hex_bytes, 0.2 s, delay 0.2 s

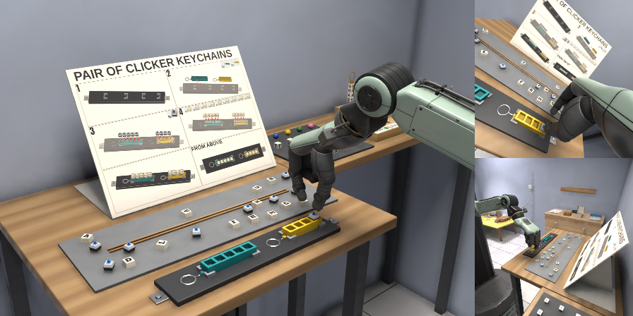R 131 424 852, -1 100 4, -55 -4 83, 10, tips 19 36 149, 21 77 151, 8 52 87, -14 48 79. Base. Camera 486, 0 38 93, 100 0 0

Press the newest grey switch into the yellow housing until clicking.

801809856800800800EAD8008008008008008008017FE811800800800800800800
